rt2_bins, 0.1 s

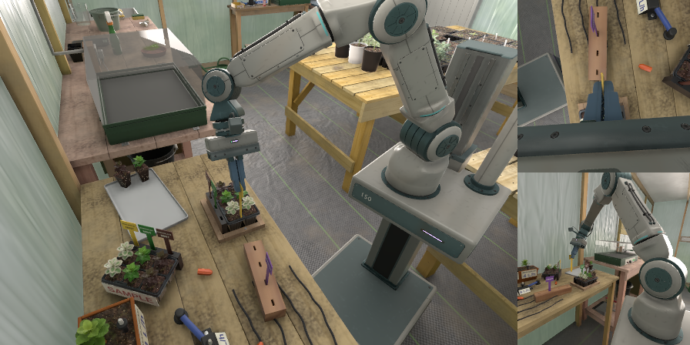R 539 -213 221, 16 42 -89, 93 -36 0, 1. Camera 861 200 682, -53 -57 -63, -74 67 1

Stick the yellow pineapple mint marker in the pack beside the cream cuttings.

0 130 110 125 127 127 131 254
